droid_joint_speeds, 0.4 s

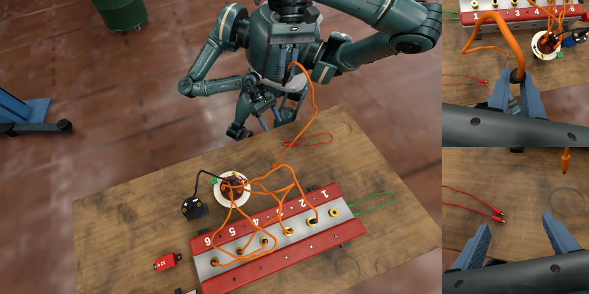R joints 59 17 -83 135 30 -73 39, 283 117 922, 32 70 -64, 94 -34 9, 70. L joints 152 28 -91 106 117 -111 105, 329 124 1267, 49 28 -83, 50 -86 0, 15. Torso joints 346. Base. Camera 784 215 1711, -34 -27 -90, -51 86 -7

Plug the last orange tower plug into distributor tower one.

[0.00, 0.00, 0.00, 0.00, 0.00, 0.00, 0.00, 0.37, 0.00, 0.00, 0.00, 0.00, 0.00, 0.00, 0.00, 1.00, 0.000, 0.000, 0.000, 0.000]
